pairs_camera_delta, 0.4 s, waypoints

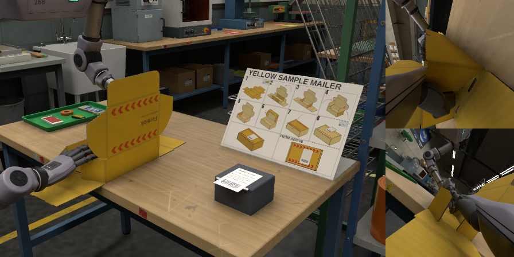R -349 150 1175, 34 52 78, 39 -83 39, 29, tips 56 104 74, 30 143 97, 5 153 102, -20 144 98, -44 123 85. L -171 74 1352, 58 81 -7, 52 -31 80, 0, tips 16 -42 122, 21 -55 124, 5 -53 124, -11 -52 121, -29 -53 109. Base. Camera 1342, 0 -94 -33

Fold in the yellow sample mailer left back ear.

R: position x=+0 y=+1 z=+1 rotation rx=+0.0 ry=-0.1 rz=+0.3 thumb thumb_x=+0 thumb_y=+0 thumb_z=+0 index index_x=-1 index_y=+0 index_z=+0 ring ring_x=+0 ring_y=+0 ring_z=+0 little little_x=+1 little_y=-2 little_z=+3 | L: position x=+0 y=+8 z=+4 rotation rx=+0.6 ry=+0.2 rz=-0.1 thumb thumb_x=+3 thumb_y=-24 thumb_z=-12 index index_x=-1 index_y=+15 index_z=-6 middle middle_x=+0 middle_y=+7 middle_z=-3 ring ring_x=+0 ring_y=+0 ring_z=+0 little little_x=+0 little_y=+1 little_z=+0 | base forward=+0 left=+0 turn_left=+0.0
